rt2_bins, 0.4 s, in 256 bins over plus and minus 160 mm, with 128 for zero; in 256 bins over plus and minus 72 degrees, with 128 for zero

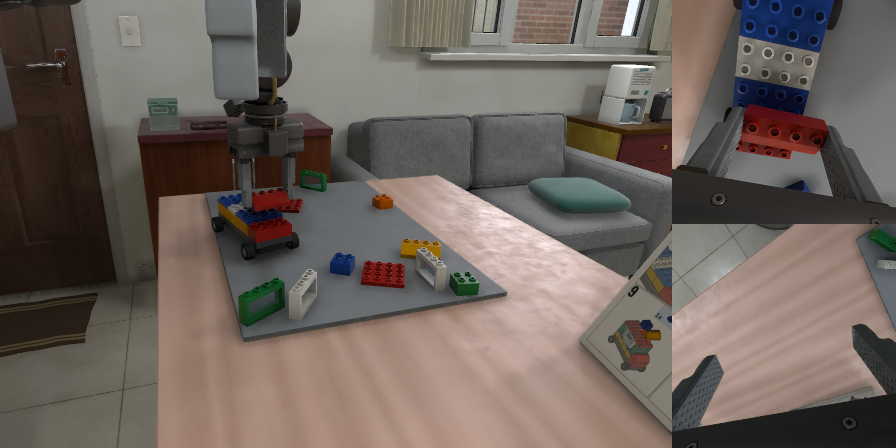R 457 -74 1162, 0 0 -100, 0 100 0, 110. L 390 368 926, 0 1 -100, 83 55 0, 63. Base. Camera 510 -375 1184, -1 92 -38, 100 2 2

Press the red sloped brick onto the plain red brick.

0 128 128 128 128 128 128 0 132 106 125 128 128 130 136 128 128 128
